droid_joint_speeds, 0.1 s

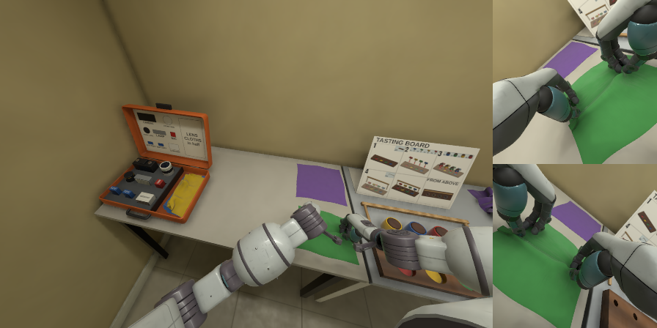R joints 16 92 -57 130 -2 -45 102, 382 -451 820, 2 -1 -100, 98 -21 2, 0, tips 25 56 149, 30 77 154, 6 68 154. L joints 31 -1 -63 103 -4 -81 34, 446 -299 821, 1 -1 -100, -84 54 -1, 5, tips 22 -52 154, 30 -84 155, 6 -70 154. Torso joints 543. Base. Head -5 45. Camera 142 -7 1524, 70 -6 -71, -9 -100 0

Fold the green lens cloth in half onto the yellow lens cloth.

[0.00, 0.01, -0.01, 0.01, -0.02, 0.00, 0.02, 1.00, 0.000, 0.000, 0.000, 0.000, 0.000, 0.000, 0.000, 0.000, 0.000, 0.00, -0.05, 0.01, 0.07, -0.07, -0.17, 0.03, 1.00, 0.000, 0.000, 0.000, 0.000, 0.000, 0.000, 0.000, 0.012, 0.000, 0.000, 0.000, 0.000, 0.00, 0.00, 0.00]
